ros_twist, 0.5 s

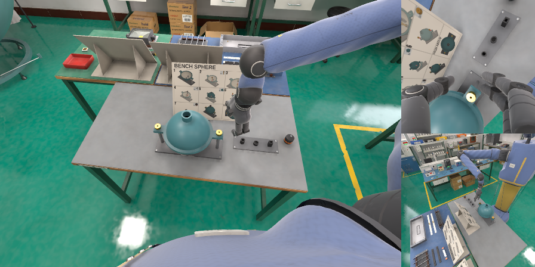R 606 -284 200, 30 -5 -95, -95 -14 -30, 57, tips 0 -41 176, 15 39 178, -15 39 178. Head -13 55. Camera 127 -24 872, 55 -13 -82, -23 -97 0

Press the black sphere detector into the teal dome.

twist: {linear: {x: -0.055, y: -0.180, z: -0.011}, angular: {x: -0.34, y: -0.47, z: 0.28}}
gripper: {position: 0.057}
thumb: {thumb_x: 0.000, thumb_y: 0.000, thumb_z: 0.000}
index: {index_x: 0.000, index_y: 0.000, index_z: 0.000}
middle: {middle_x: 0.000, middle_y: 0.000, middle_z: 0.000}
head: {pan: 0.00, tilt: 0.00}
